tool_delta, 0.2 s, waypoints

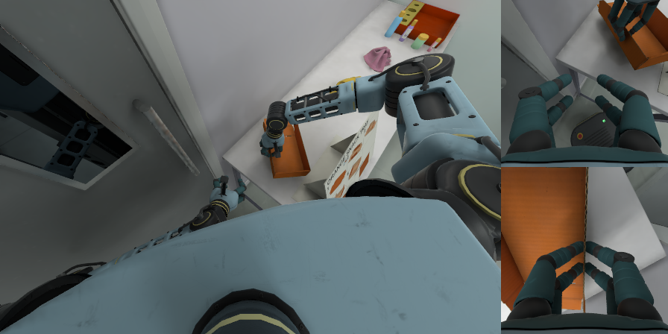R 84 631 355, -1 100 0, -99 -1 -14, 0, tips 19 -6 130, 19 6 130, -19 5 131, -19 -7 131. L -65 569 185, 16 67 72, 98 0 -21, 34, tips 18 25 131, 19 -25 131, -19 -26 131, -19 25 131. Base. Head -17 66. Camera 717, 0 91 41, 100 0 0

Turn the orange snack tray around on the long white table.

R511485499500500477500t500513493i500481489m500478488r500522488 L500500500500500500501t500499499i500500500m500501500r500500500 B500500500 E501499
